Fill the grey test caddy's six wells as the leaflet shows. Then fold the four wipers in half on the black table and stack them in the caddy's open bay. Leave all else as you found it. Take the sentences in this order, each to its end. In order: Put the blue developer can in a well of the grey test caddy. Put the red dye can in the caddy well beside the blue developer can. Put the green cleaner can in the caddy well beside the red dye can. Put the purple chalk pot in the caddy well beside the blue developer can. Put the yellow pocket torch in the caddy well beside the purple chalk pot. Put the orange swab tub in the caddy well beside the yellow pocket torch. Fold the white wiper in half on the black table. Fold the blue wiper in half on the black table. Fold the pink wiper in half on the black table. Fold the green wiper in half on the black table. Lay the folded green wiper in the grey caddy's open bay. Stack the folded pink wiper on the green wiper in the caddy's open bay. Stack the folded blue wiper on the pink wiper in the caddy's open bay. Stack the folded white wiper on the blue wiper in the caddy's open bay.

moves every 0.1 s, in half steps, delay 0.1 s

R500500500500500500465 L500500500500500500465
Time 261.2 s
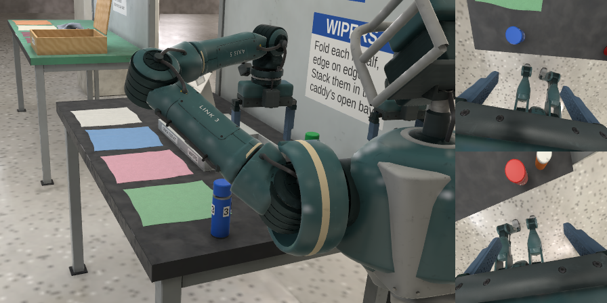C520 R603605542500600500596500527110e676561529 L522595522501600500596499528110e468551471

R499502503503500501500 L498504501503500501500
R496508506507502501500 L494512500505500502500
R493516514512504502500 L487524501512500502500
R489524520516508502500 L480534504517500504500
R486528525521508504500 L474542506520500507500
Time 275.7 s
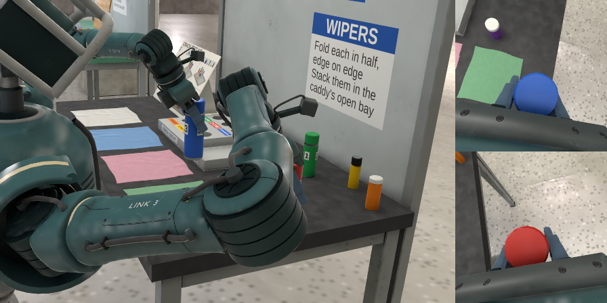C520 R530596451545587521542500409045e506559366 L487595542545586521542500409044e403557577

B502506500
B502507500
L500500500 B502508500
B502509500
B502510500
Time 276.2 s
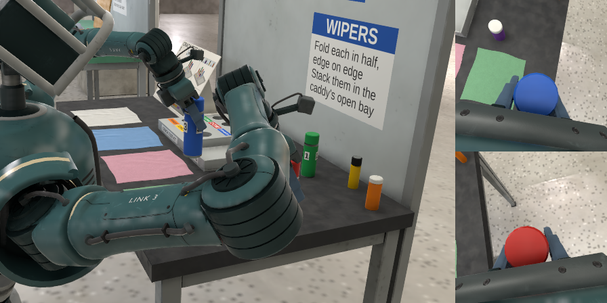C520 R529596455545587521542500409045e505559370 L486595546546586521542500409044e402557581

B502510500
B502510500
B502510500
B502510500
B502511500
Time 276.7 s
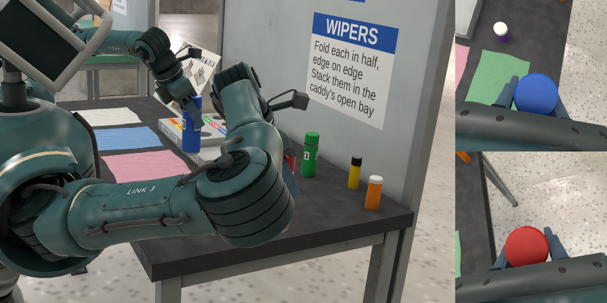C520 R528596461545587521542500409045e504559376 L485595552546586521542500409044e401557587

B503511500
B503510500
B502510500
B502510500
B502509500
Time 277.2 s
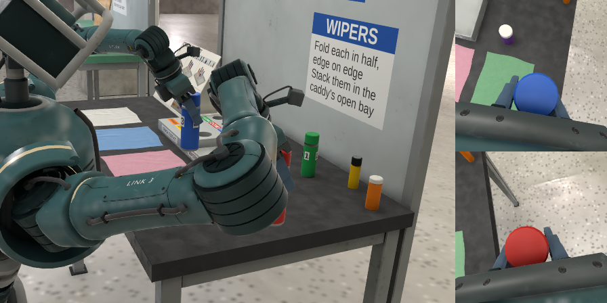C520 R527596466545587521542500409045e503559380 L484595557545587521542500409044e400557591

B502509500
B502508500
B502508500
B501507500
B501506500
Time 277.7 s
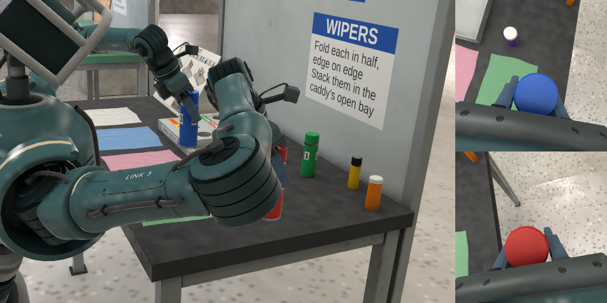C520 R526596471545587521542500409045e502559386 L483595562546586521542500409044e398557597

B501505500
B501505500
B501504500
B501503500
hold
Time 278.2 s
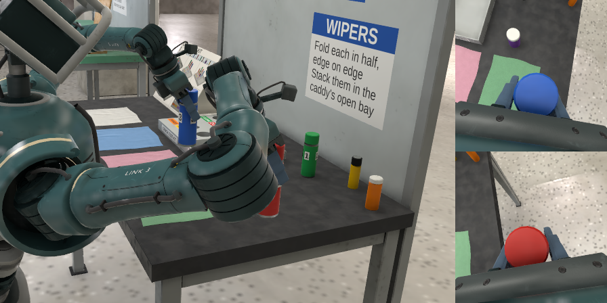C520 R525596473545587521542500409045e501559388 L482595565546586521542500409044e398557599

hold
hold
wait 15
B500501500
B499505500
B498511500
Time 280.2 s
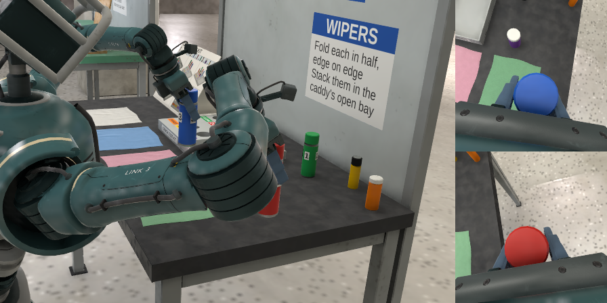C520 R525596474545587521542500409045e501559389 L482595565545586521542500409044e398557600

B496518499
B495523499
B495528499
B494531499
B493534499
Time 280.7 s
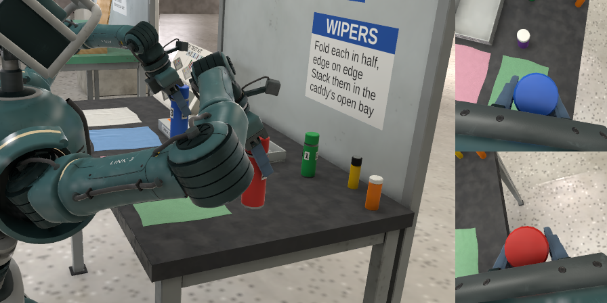C520 R518596483545587521542500409045e495559396 L475595574546586521542500409044e392557608

B493535499
B493535499
B494533499
B494531499
B494528499
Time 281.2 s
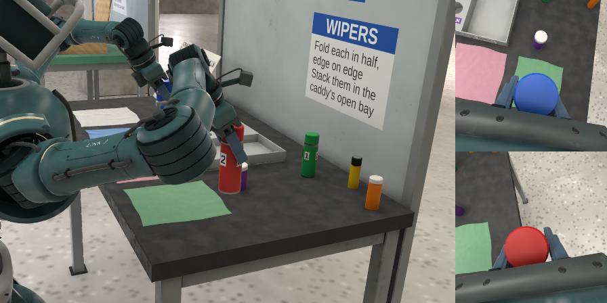C520 R506596499545587521541500409045e481559414 L463595591546586521542500409044e380557626

B495524500
B497519500
B498513500
B499506500
B500502500
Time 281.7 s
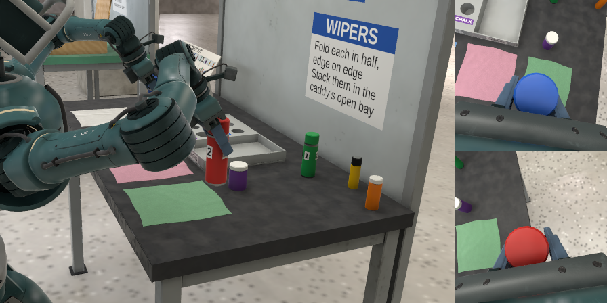C520 R501596507545587521541500409045e476559421 L458595598546586521541500409044e375557633

B501503500
B502506500
B503510500
B505513500
B506516499
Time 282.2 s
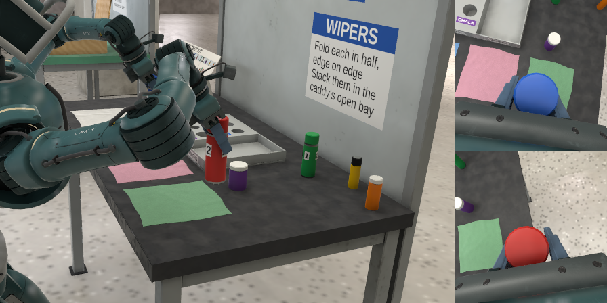C520 R500596511545587521541500409045e476559425 L458595602546586521541500409044e374557637

B507519499
B508522500
B509525500
B510528500
B511530500
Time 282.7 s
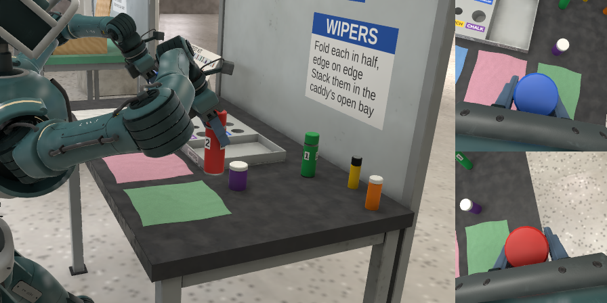C520 R499596522545587521541500409045e475559435 L457595614546586521541500409044e374557647

B512531500
B512533500
B512535500
B513536500
B514537500
